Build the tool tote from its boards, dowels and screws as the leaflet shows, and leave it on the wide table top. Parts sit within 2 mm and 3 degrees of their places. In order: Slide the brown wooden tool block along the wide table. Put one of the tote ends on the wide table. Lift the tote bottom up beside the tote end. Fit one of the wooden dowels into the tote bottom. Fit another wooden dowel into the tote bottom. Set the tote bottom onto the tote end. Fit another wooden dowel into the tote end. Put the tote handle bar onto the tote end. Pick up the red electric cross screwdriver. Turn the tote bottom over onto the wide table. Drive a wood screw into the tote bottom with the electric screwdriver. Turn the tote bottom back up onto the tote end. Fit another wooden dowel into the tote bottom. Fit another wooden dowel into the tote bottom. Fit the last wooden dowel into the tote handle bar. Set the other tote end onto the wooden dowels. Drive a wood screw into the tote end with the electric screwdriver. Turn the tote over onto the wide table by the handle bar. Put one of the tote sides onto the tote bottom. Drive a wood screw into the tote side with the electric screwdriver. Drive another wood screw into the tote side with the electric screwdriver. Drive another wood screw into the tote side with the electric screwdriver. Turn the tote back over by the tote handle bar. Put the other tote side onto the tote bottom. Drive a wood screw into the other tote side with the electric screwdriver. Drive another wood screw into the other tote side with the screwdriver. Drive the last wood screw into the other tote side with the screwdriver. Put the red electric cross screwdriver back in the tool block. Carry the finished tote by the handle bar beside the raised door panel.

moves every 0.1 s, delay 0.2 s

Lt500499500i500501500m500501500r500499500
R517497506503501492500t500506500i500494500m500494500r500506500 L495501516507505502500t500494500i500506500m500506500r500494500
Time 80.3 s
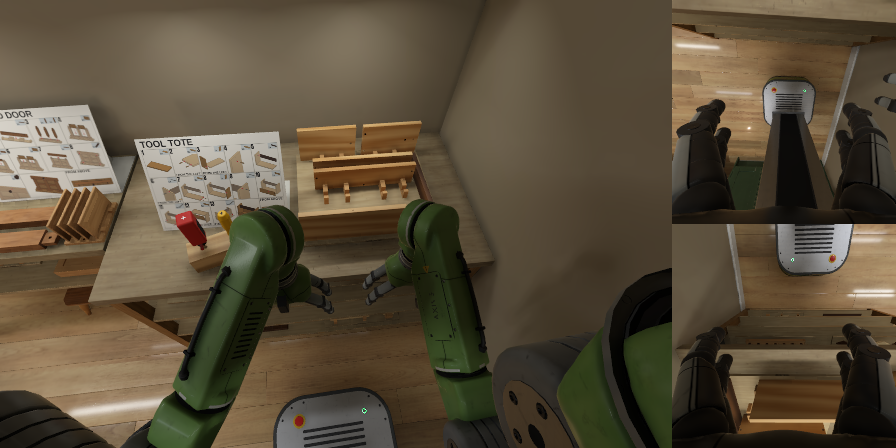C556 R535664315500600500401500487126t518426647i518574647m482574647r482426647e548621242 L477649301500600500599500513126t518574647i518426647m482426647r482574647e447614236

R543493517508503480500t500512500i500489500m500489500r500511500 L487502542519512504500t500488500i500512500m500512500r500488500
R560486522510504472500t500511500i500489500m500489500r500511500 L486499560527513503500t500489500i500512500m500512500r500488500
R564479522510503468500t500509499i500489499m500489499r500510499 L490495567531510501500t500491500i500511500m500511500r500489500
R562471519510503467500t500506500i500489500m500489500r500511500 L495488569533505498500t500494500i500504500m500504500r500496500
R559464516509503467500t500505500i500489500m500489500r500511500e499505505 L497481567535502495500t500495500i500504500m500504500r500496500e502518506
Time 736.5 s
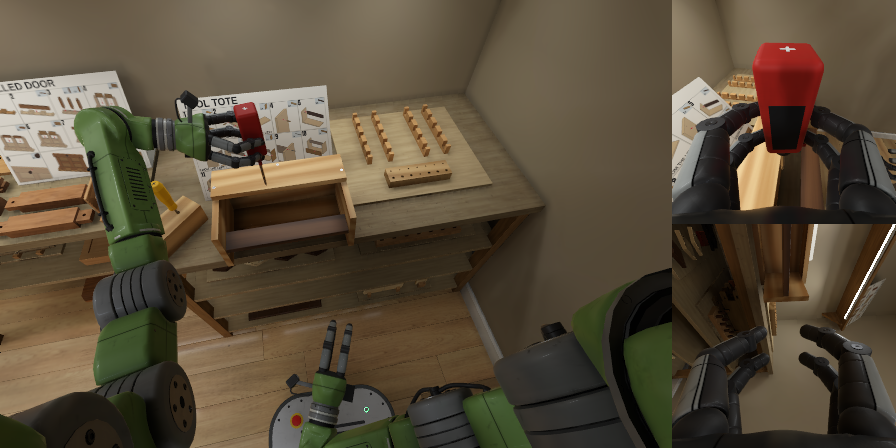C556 R502681297522493597499400493036t518474647i518526646m482526646r482474646e540629249 L457612377590533528530500405034t519525646i518475645m482475645r482526646e428612291

B489527479
B493518486
B496509493
hold
hold
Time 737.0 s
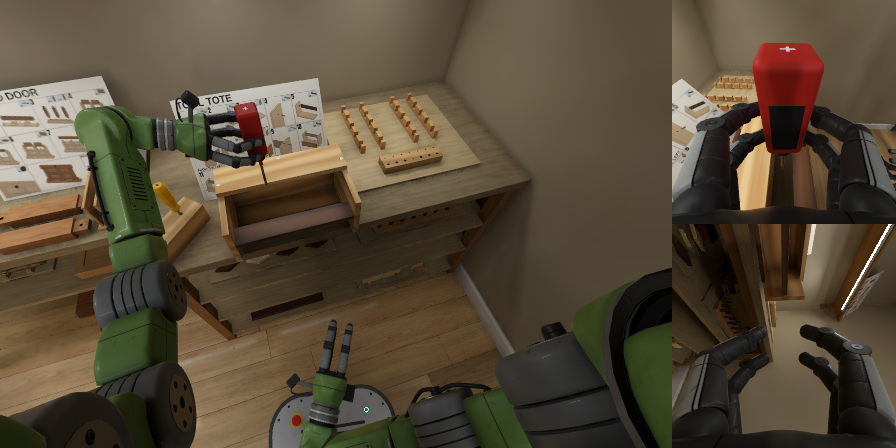C556 R503681297522493597499400493036t518474647i518526646m482526646r482474646e540629249 L457611377590533528530500405034t519525646i518475645m482475645r482526646e429612291

hold
hold
hold
hold
hold
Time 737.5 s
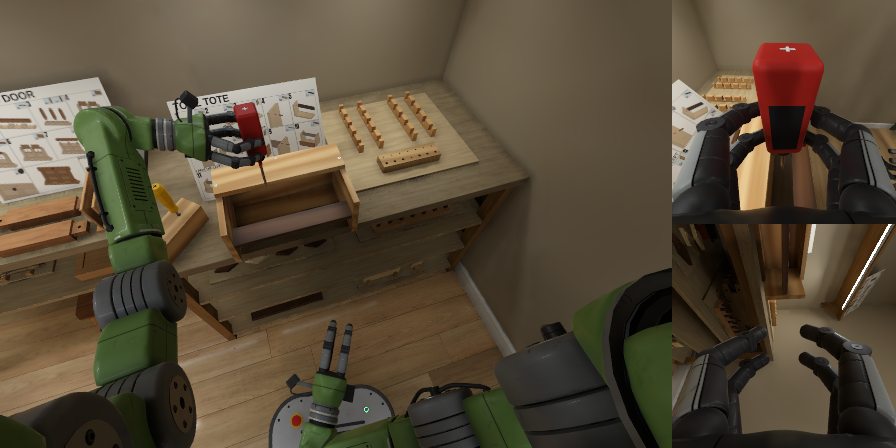C556 R501681296522493597499400493036t518474647i518526646m482526646r482474646e538629248 L456611377590534528530500405034t519525646i518475645m482475645r482526646e427612290

hold
R500499501500500502500 L499498496500499500500
R495499509502499513500 L486495481500494500500
R489498518504498524500 L471493465500490500500
R485497521505498530500 L463491456500487500500
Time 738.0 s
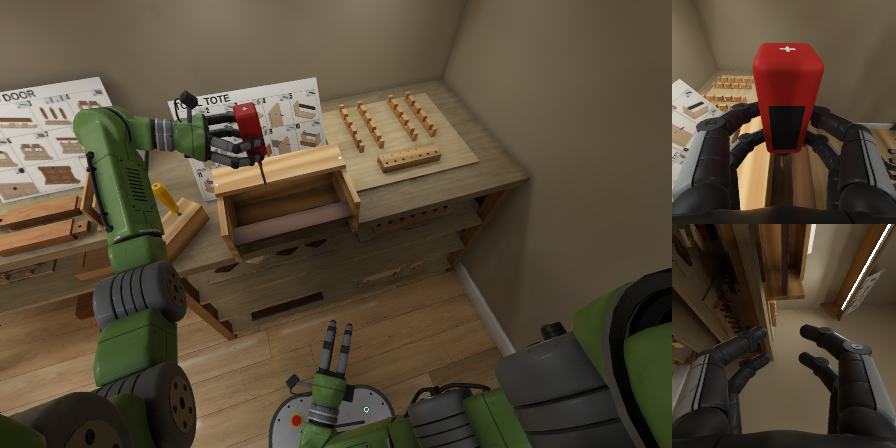C556 R502681297522493597500400493036t518474647i518526646m482526646r482474646e539628248 L456611376590533529530500405034t519525646i518475645m482475645r482526646e427612289

R485497522505497531500 L462491455500487500500
R485498523505497531500 L461495460500487500500
R486498524505497531500 L459501468500487500500
R486498524505496531500 L456508476500486500500
R486498523505496531500 L452513481500485500500
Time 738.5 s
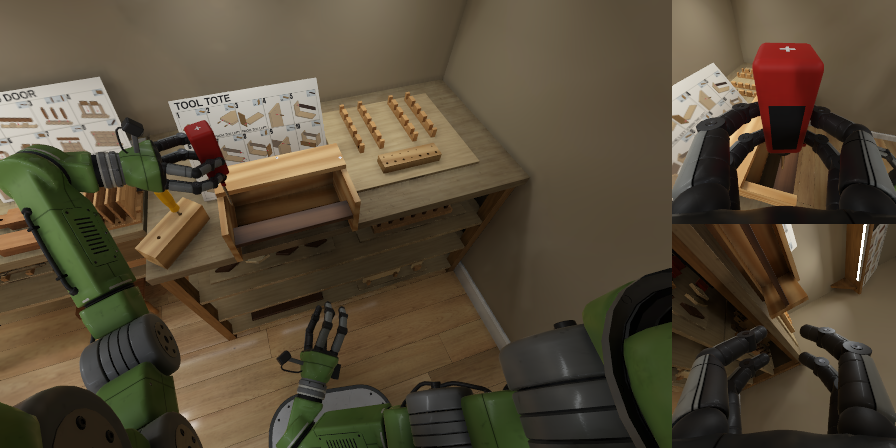C556 R495680309522496598548414486036t518474647i518526646m482526646r482474646e537630251 L437608357581534549552500414034t519525646i518475645m482475645r482526646e427621270

R487498521505497531500 L451516486500485500500
R488497519504497531500 L451519491500485500500
R489497519504496531500 L453523499500486500500
R490498519504495531500 L456526507500488501500
R491498519503494531500 L461526511500489501500
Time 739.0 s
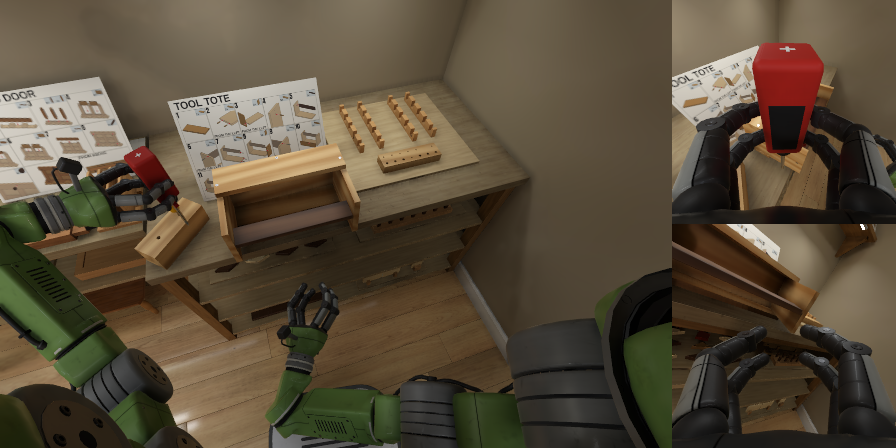C556 R487679321519498598587454482036t518474647i518526646m482526646r482474646e535631252 L411616349565533568573500431034t519525646i518475645m482475645r482526646e424625259

R491497519502493531500 L464525512500490501500i499550470m499549470r499450469
R491497518502493530500 L469522510500491501500
R491497518503493530500 L473518508500492501500
R493497517503493531500 L478514506500492500500
R494497516502493531500 L482512505500494500500
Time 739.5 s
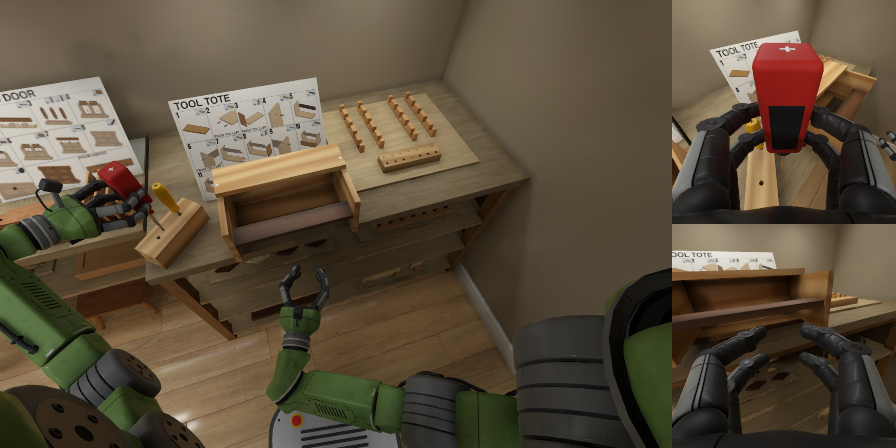C556 R481678331509501600599509491036t518474647i518526646m482526646r482474646e536632253 L391630354552533579584500445034t519525646i518475645m482475645r482526646e419626260

R495497515502493531500 L487509504500495501500
R496497513502494530500 L491505503
R498497511500493530500 L496502501500498501500
R499497510497492530500
R501497508495491529500
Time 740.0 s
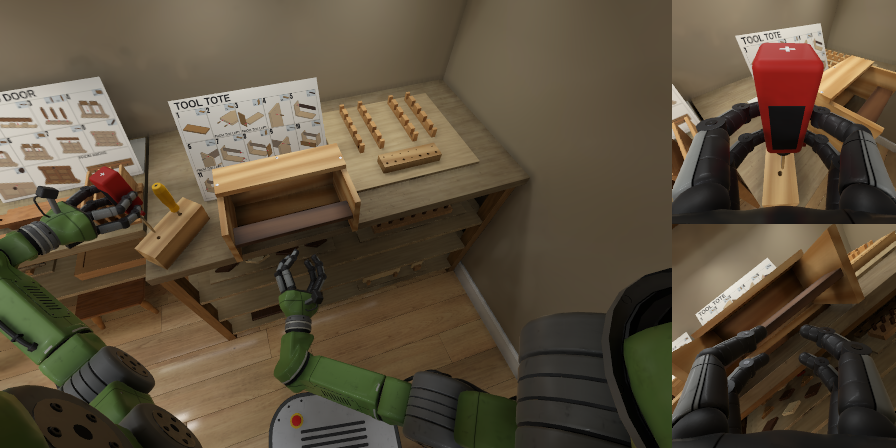C556 R477676340498498600580560503036t518474647i518526646m482526646r482474646e538635254 L381636358544534583588500453034t519525646i518475645m482475645r482526646e416627261

R502497507494491528500
R503497506495491526500
R502497505495492524500
R502498503496493521500
R503498503496494518500
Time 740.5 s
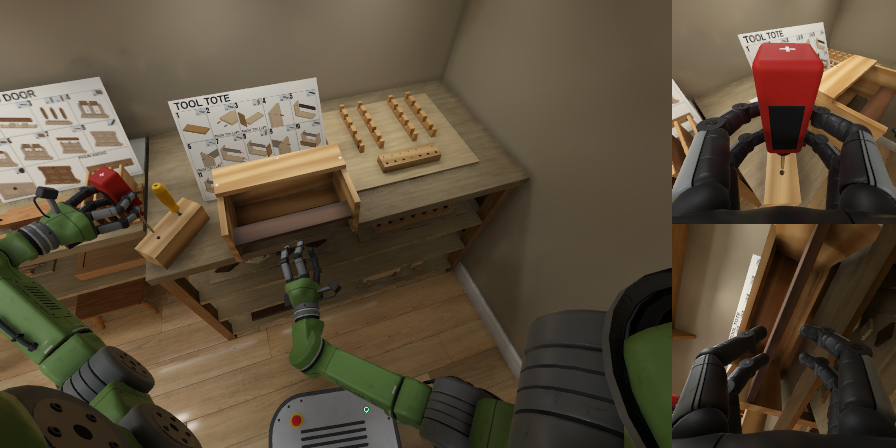C556 R476675345483501599537593505036t518474647i518526646m482526646r482474646e546636251 L380636358543534584589500454034t519525646i518475645m482475645r482526646e416627261

R503498502497495515500
R502498502498496513500
R502498501499497509500
R502498501499498506500
hold
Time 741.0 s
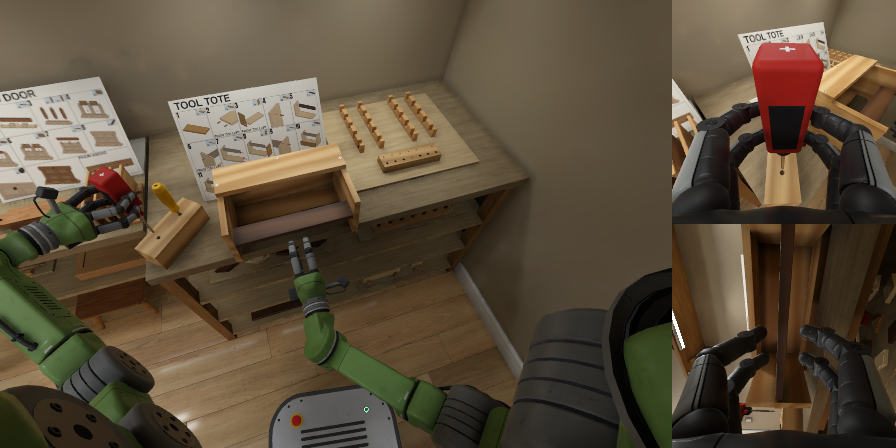C556 R477675347473501596506600501036t518474647i518526646m482526646r482474646e550637248 L380636358543534584589500454034t519525646i518475645m482475645r482526646e416627261

R501499500500499502500
hold
R501499499500500500500
hold
hold
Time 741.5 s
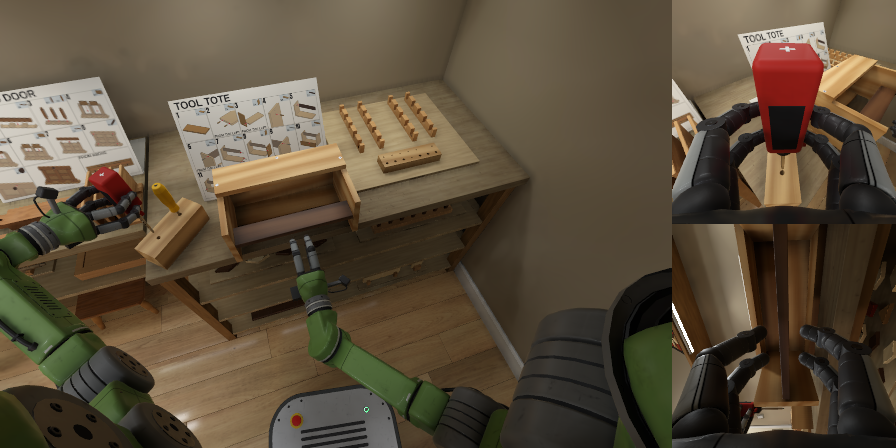C556 R477674348470500595499600500036t518474647i518526646m482526646r482474646e550637248 L380636358543534584589500454034t519525646i518475645m482475645r482526646e416627261

hold
Li499550469m499549469r499450469
hold
L502497499
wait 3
L500505499
L500512499501500499500
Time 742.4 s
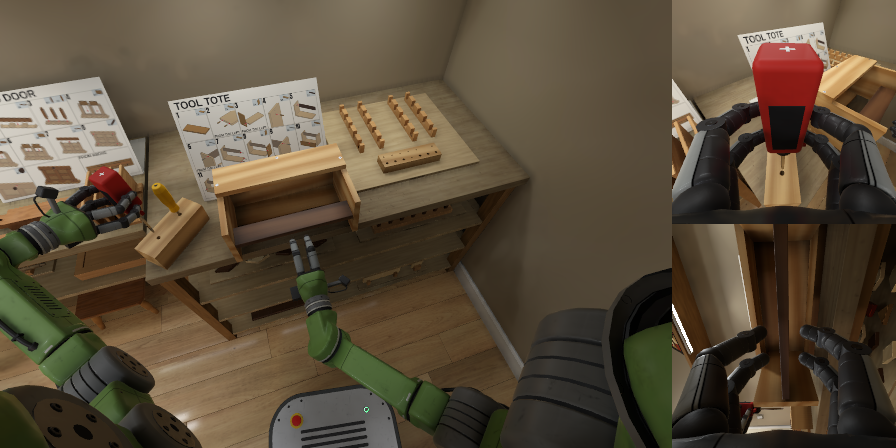C556 R477674348470500596500600500036t518474647i518526646m482526646r482474646e550637248 L381636358543534584589500454034t519525646i518475645m482475645r482526646e416627261

L500514499
L500512499
L500509499
L501507498
hold
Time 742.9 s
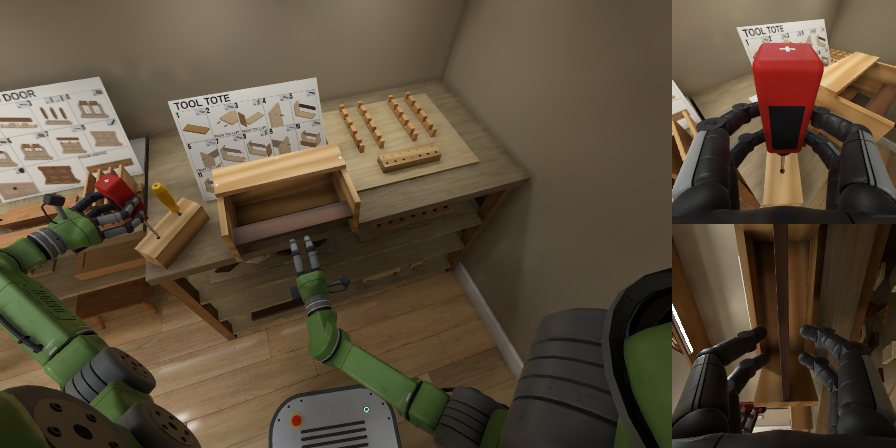C556 R477674348470500596500600500036t518474647i518526646m482526646r482474646e551637248 L380642358544533584589500454034t519525646i518475645m482475645r482526646e416628261

hold
L501498499
hold
hold
L501507499i499550469m499549469r499450469
L501516499i499550469m499549469r499450469
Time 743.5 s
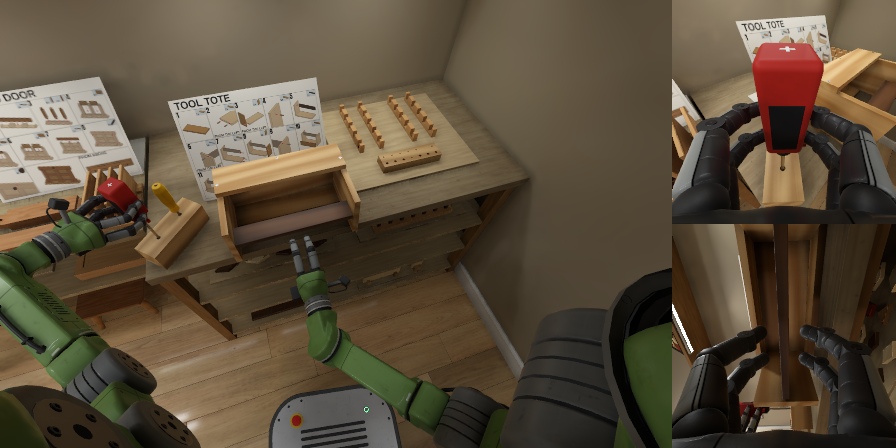C556 R477674348470500596500600500036t518474647i518526646m482526646r482474646e550637248 L380644358543533584589500454034t519525646i518475645m482475645r482526646e416629261

L502521499i499550469m499549469r499450469
L501519499i499550469m499549469r499450469
L501518499i499550469m499549469r499450469
L501515499i499550469m499549469r499450469
L502512499i499550469m499549469r499450469
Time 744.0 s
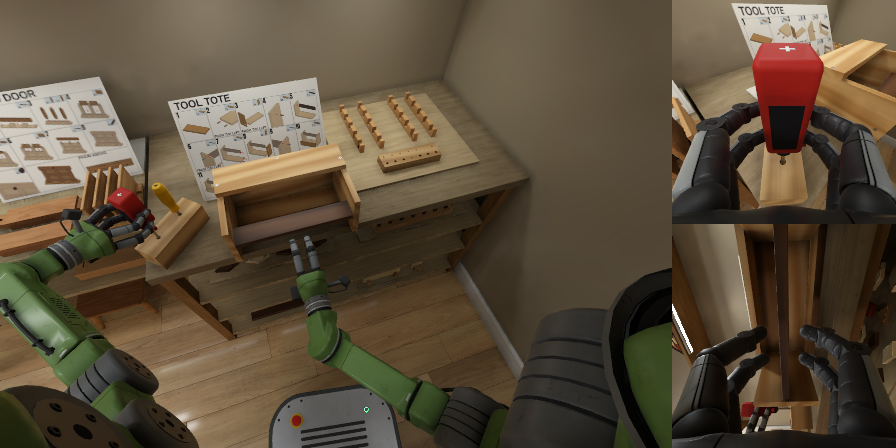C556 R477674348470500596500600500036t518474647i518526646m482526646r482474646e551637248 L380653358544533584589500454034t519525646i518475645m482475645r482526646e416630261

L501507499i499550469m499549469r499450469
L501502499i499550469m499549469r499450469
Li499550469m499549469r499450469
Li499550469m499549469r499450469
Li499550469m499549469r499450469
